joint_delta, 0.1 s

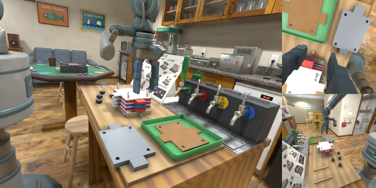R joints 43 46 87 0 46 -130, 486 -426 158, 1 0 -100, -100 6 -1, 51. Torso joints 258. Camera 228 -828 295, 53 79 -30, 84 -53 10

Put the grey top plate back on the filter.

R555518464497518448500
